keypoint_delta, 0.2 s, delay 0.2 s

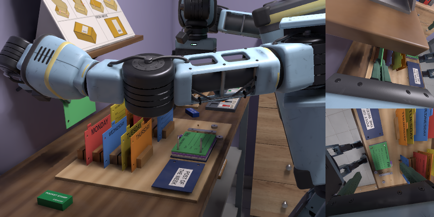R 95 267 1098, 0 100 0, -95 0 32, 109. L -255 281 956, 26 65 72, 95 -5 -31, 1. Base. Camera 1357, 0 31 95, 100 0 0

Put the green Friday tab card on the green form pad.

R500500500 L538507498537487486548496483 B500500500
